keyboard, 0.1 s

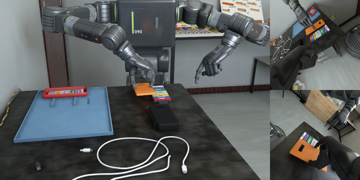R 27 364 1038, 2 100 3, 99 -3 12, 33, tips 15 14 125, 15 79 125, 7 45 64, -10 43 57, -22 41 51. L 297 339 1022, 11 99 2, 97 -11 23, 0, tips 33 -77 94, 28 -109 121, 6 -41 64, -10 -37 59, -22 -37 55. Base. Camera 1161, 0 35 94, 100 1 0

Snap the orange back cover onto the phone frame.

R> d2 w1 x15
